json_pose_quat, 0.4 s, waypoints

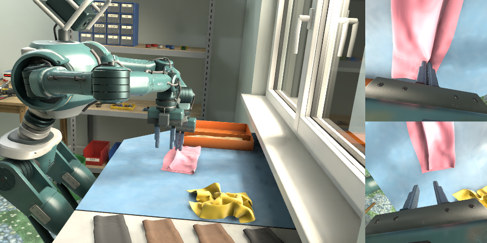R 407 -123 841, 1 0 -100, 100 -5 0, 36. L 442 75 761, -2 0 -100, -100 7 2, 2. Base. Camera 520 -1227 1242, -5 96 -28, 100 7 6
{"right": {"position": [0.407, -0.123, 0.841], "rotation": [0.000, 0.725, 0.688, 0.003], "gripper": 0.036}, "left": {"position": [0.442, 0.075, 0.761], "rotation": [0.009, 0.682, -0.731, -0.007], "gripper": 0.002}, "base": [0.000, 0.000, 0.000]}

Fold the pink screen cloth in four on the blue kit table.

{"left": {"position": [0.436, 0.075, 0.778], "rotation": [0.081, 0.675, -0.730, -0.074], "gripper": 0.001}}
